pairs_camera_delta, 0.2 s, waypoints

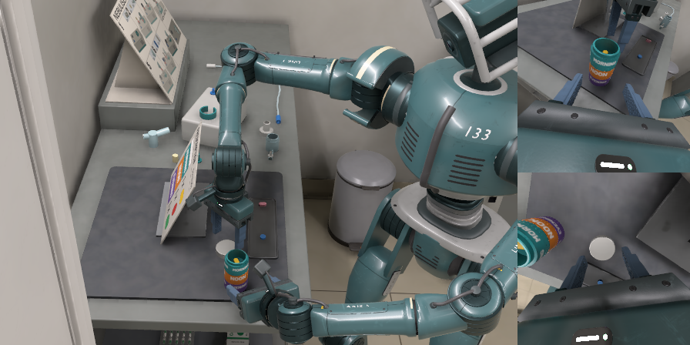R -69 143 1369, -4 79 61, -71 -45 54, 63. L -18 233 1252, -40 -13 91, 91 -21 37, 74. Base. Camera 1880, 4 -79 -61

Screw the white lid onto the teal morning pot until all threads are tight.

R: position x=+0 y=+0 z=+0 rotation rx=+0.0 ry=+0.1 rz=+0.1 | L: position x=-2 y=+8 z=+6 rotation rx=+0.7 ry=-1.2 rz=-1.7 | base forward=+0 left=+0 turn_left=+0.0
